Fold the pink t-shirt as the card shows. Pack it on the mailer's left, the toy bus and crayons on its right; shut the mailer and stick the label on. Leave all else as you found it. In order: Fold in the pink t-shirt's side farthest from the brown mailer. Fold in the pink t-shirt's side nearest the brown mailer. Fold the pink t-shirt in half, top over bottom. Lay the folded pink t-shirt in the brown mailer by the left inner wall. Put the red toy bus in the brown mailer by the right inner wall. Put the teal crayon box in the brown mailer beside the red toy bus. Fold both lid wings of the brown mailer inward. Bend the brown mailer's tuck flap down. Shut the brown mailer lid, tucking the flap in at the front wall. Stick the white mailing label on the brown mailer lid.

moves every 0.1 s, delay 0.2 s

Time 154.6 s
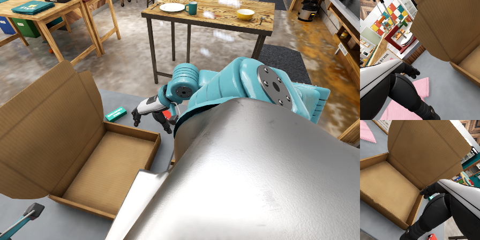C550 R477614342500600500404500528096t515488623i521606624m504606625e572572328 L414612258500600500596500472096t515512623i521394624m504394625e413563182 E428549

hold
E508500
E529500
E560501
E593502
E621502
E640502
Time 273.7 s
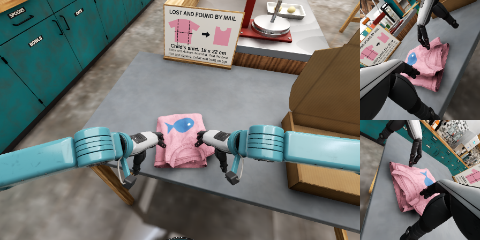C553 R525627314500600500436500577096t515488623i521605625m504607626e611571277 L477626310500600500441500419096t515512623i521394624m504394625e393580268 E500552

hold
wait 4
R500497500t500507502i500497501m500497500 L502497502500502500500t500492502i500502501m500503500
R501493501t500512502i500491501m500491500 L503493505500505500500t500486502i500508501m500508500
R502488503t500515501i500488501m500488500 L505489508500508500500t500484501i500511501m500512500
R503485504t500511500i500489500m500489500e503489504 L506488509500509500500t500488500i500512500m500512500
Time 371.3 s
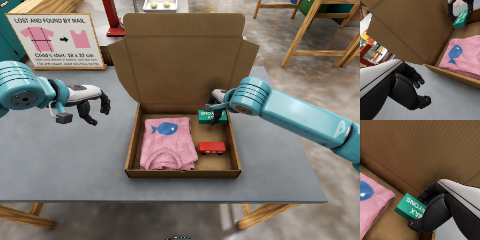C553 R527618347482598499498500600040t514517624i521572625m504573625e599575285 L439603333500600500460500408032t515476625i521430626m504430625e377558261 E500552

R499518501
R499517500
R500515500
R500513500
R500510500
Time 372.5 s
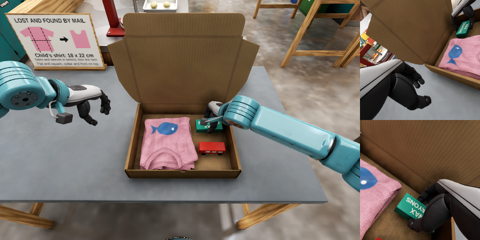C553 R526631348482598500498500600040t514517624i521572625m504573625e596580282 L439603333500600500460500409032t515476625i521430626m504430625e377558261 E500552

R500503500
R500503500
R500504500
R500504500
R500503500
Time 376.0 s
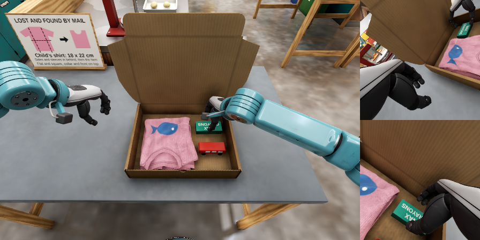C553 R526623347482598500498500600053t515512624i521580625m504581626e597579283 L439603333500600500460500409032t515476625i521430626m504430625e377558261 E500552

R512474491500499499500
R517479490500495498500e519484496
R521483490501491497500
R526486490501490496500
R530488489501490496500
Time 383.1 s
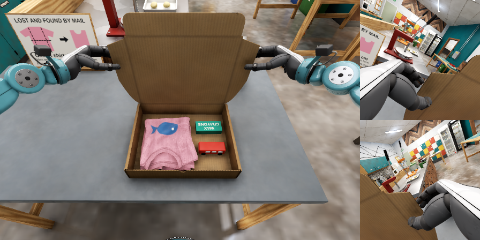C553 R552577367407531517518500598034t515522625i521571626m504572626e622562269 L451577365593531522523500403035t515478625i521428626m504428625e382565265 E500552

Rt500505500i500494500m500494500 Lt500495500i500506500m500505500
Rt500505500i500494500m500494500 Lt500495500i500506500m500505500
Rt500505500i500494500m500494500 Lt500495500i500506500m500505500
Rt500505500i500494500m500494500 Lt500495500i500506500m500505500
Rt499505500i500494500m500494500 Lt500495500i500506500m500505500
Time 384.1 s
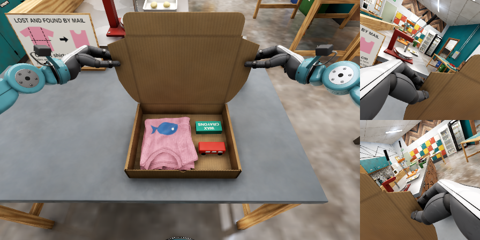C553 R552577367407531517518500598002t515536625i521552626m504553626e622562269 L451577365593531522523500403004t515463625i521446626m504443625e382565265 E500552

Rt501512496i499491497m501496498 Lt501492497i499508497m500502499
Rt502516494i499488496m501494497 Lt501486495i499512496m500503498
Lt502482493i499514495m500504497
Rt502516494i499489495m500494497
Lt502482493m500504498
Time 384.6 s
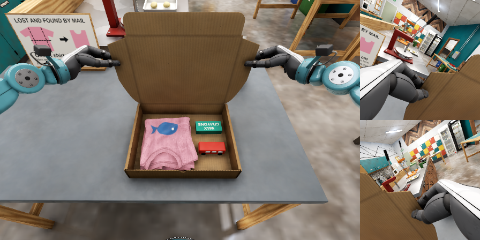C553 R552577367407531517518500598000t515537624i521550626m504552626e622562269 L451577365593531522523500403000t515462625i521449626m504447625e382565265 E500552

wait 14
Lt502481493i496513495m501502499
hold
hold
R500500499500503500500 L500500498500496501500
R500501497500507499500 L500500496500494500500
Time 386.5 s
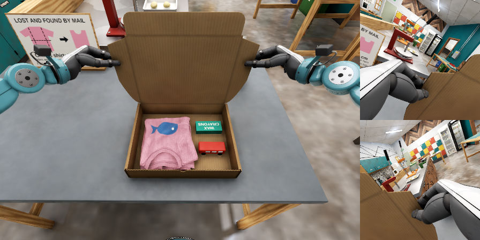C553 R552577367407531517518500598000t515538624i521550625m504551625e622562269 L451577365593531521523500403000t515462625i523450626m505448624e382565265 E500552

R500501495500508500500 L501500494500493500500
R499501493500506501500 L502500494500493500500
R498501494500506500500 L502500495501492500500
R497501495500508500500 L502500496501492500500
R497501495500510500500e493529489 L503500495500490500500
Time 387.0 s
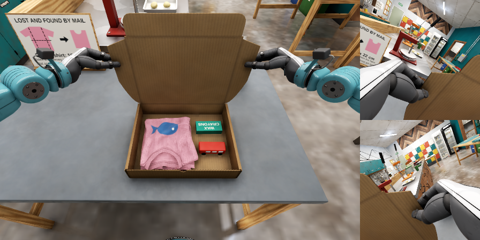C553 R552577366409531526528500596000t515538624i521550625m504552626e625558267 L451577363590531530532499405000t515462625i522450626m505447625e381565263 E500552

R496501494499511501500 L504500494500489500500
R496500493499512501500i499489496m501492496 L504500493500488499500t504481493
R495501493500512501500 L505500494501488499500
R494500494500512500500 L506500494501488500500
R493500494500512500500 L507500494500489500500
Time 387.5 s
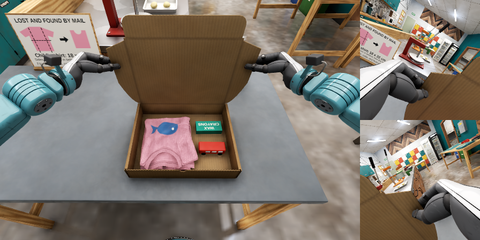C553 R552577363415532542544500590000t515538624i521550626m504553626e622571261 L451577361583531546548500412000t515462625i522450626m505447625e385578257 E500552

R492500494500511500500 L508500494500489500500
R492500494500510501500 L508500494500489500500
R493500496500507501500 L507500496500493500500
hold
hold
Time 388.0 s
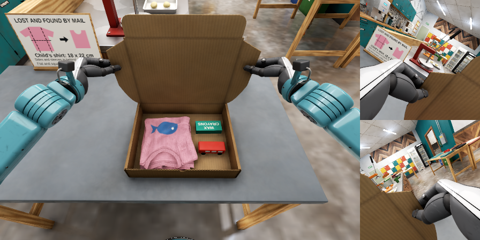C553 R551577361425532558562500579000t515539624i522551626m505553626e615583259 L452577358572531562565500424000t515461624i522449626m505446625e395590255 E500552

hold
R493501497500504500500t504515495i498488495 L508500497500496500500
R491501495500509500500 L510500495500491500500
R490501494500511500500 L510501495500489500500
R489501495500511501500 L511501495500489500500
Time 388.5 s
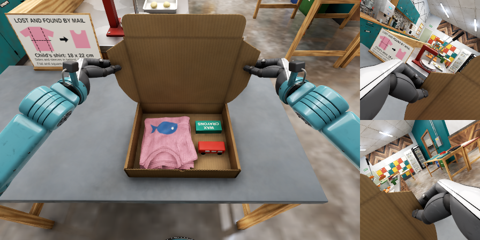C553 R550577360429532562566500575000t515539624i522551626m505553626e613586259 L453577358569531566569500428000t515461624i522449626m505446625e397592255 E500552

R489501495500511501500 L512501495500490500500
R489501495500511500500e476514507 L512500495500490500500
R489501495499511500500t503513495i497486494m500491495 L512501496500490500500
R489500496499510501500 L512501497500490500500
R488500497500510501500 L512501497500489500500
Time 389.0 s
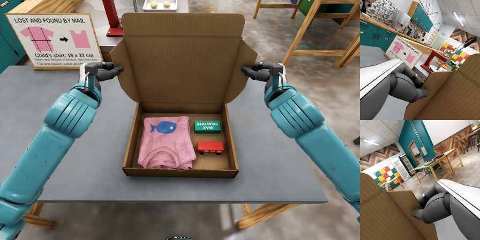C553 R548577358443531576580499560000t516540624i523551626m505553626e601594260 L455577356553531579583500444000t516460624i523448626m505446625e411600256 E500552

R488501497500511500500 L512501497499489500500e527506507
R489501498499511500500 L512502498499490500500
R489501498499510500500 L511501498499491500500
L509501499500495500500
hold
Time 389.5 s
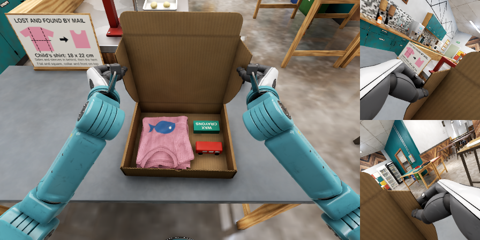C553 R545577357460531586591500542000t516539624i525551626m505552625e588600264 L458577355535531588593500463000t516460624i523447626m505447625e424604258 E500552

R497501500499500500500 Lt503482493i497517493
Rt503515495i495485494m500493497
hold
L505501500i494518492m500502499
Ri492485493
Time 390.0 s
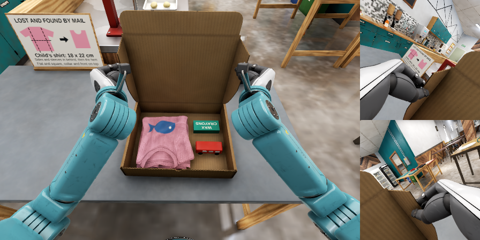C553 R544577356466531589593500536000t517538624i526550626m505551625e584601265 L459577355530530590595500468000t518461625i525448626m505448624e428605259 E500552

hold
Li498516493
Rt505516494i500488495
Ri502489496 Li500515494
Rt505514495i502490496m500495497 Lt504485495i502514495m500502500
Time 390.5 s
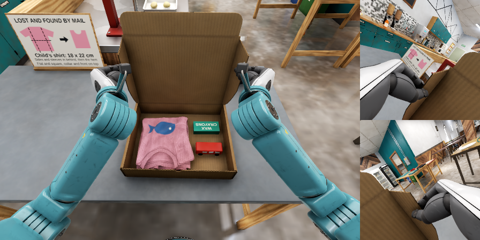C553 R544577356465531589593500536000t515538624i518550625m504551625e584601265 L459577355530530590595500468000t515460624i519447626m505447625e428605259 E500552

R497501499500499500500t502505499i500495499m500498499 Lt502494498i502506498m500501500
R495500498500498500500t499499500i498499500m500499500 L503501500499502500500t500501500i499500500m500500499
R493500498499497500500t499499500i498501500m500501500 L505500500499503500500t500501500i499500500m500499500
R492501498t500498500i499501500m500501500 L507501499499503500500t500502500i499499500m500499500
R491501499499498500500t500497500i499500499m500501499 L509501499499503500500t500503500i499499500m500499500
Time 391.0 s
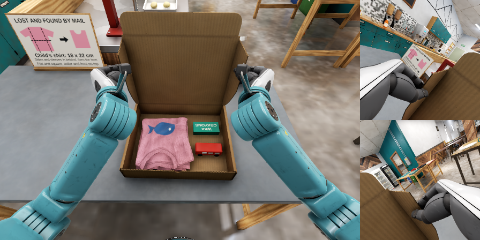C553 R543577356465530588593500537000t515537624i519552626m504552625e584601264 L459577354531530590595500468000t515461625i519445627m505446625e428605259 E500552

R490501499499497500500t500495500i499502499m501503499 L510502499499503500500t500505500i499498499m500497499
R490502498t500490500i499511498m501511499 L510502499499503500500t500510500i500489498m500489499
R490502498499497501500t500486500i502517497m501517499 L509502499499503501500t500514500i502482497m500488499
R491502498t500485500i503520496m501520497 L508502500499503501500t500515500i503477494m500485500
R492501499499498500500t500491500i503515496m500515497e500499502 L508502500499503500500t500510500i503481494m500489501
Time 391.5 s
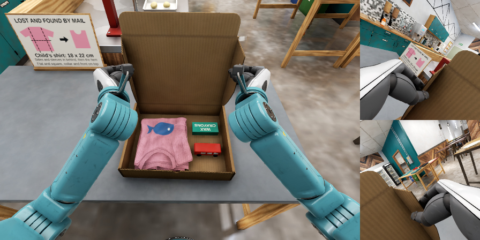C553 R540577355462531587592499540014t515532624i517561626m504561626e582601265 L462576354534530589594500465012t515466625i517439628m505440625e429605259 E500552

R492501498499498500500t501497500i503509498m500508498 L509502499499503500500i503493499m499493501
R492501498500497500500i503502499m500502499 L509502499499503500500i501505502
R492502498i503498501m500497500 L508502499499503500500i500509504
R492501498499498500500i502494502m500494501 L508502499499503500500i500508502m500503499
R491501499499497500500i501492502m500491501 L508502500499503500500i500508501m500504499
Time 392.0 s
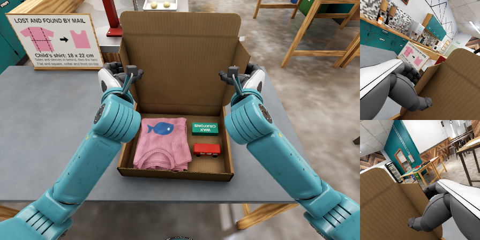C553 R536577354459531586590500543051t515519624i521585622m505585623e582601265 L465577353537530588592500461046t515481625i521418623m504420626e430605259 E500552

R491501499i500490502m500490501 L507502500499503500500i500509500m500504499
R493502499499497500500i500489501m500490500 L507502500499503500500i500509500m500504500
R493501499499497500500i499489501m500490500 L506502500499503500500i500510499
R494501500499497500500i499489500m499491500 L506502500499504500500i500511499m500501501
R493502500499497500500i499490500 L506502500i500511498
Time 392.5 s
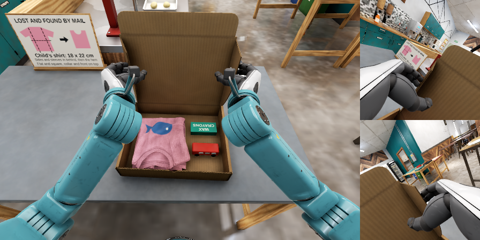C553 R533577353456531585589500546045t515519624i523580625m505579625e581602265 L468576353539530587591500459043t515481625i521421626m504425625e430605259 E500552

R493502500499497500500i499491499m500494499 L505502501500503501500
R493502499499497500500i499492499 L505502501500503501500
R494502499i499492499m500497499 L505502501499503500500
R495502500499498500500m500500499 L503502501499503500500i500497501e495498503
Ri499498500m500502500 Li500494501
